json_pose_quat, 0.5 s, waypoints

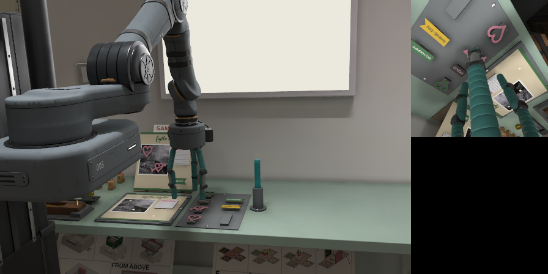R 156 487 51, 0 1 -100, 0 -100 -1, 79. Base. Camera 497 -640 463, -24 95 -21, 97 24 -5
{"arm": {"position": [0.156, 0.487, 0.051], "rotation": [0.005, -1.000, 0.001, 0.001], "gripper": 0.079}, "base": [0.000, 0.000, 0.000]}

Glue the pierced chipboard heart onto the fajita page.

{"arm": {"position": [0.176, 0.483, 0.041], "rotation": [0.006, -1.000, 0.007, 0.000]}}
